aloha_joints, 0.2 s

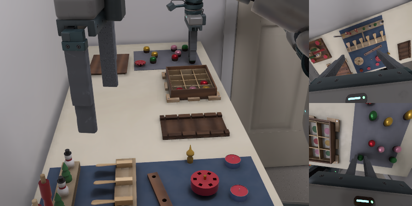R joints 138 72 -123 116 108 -96 31, 465 -445 30, 0 0 -100, 18 -98 0, 24. L joints 151 36 -138 63 132 -108 13, 583 431 303, 0 0 -100, 0 -100 0, 128. Torso joints 390. Base. Camera 438 910 563, 11 -87 -48, -99 -12 -3
[2.627, 0.635, -2.408, 1.094, 2.297, -1.879, 0.219, 1.00, 2.404, 1.261, -2.143, 2.029, 1.877, -1.671, 0.534, 0.19, 0.390, 0.000, 0.000, 0.000]

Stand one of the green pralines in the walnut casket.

[2.627, 0.635, -2.408, 1.094, 2.297, -1.878, 0.219, 1.00, 2.424, 1.247, -2.124, 2.011, 1.905, -1.701, 0.535, 0.19, 0.391, 0.000, 0.000, 0.000]
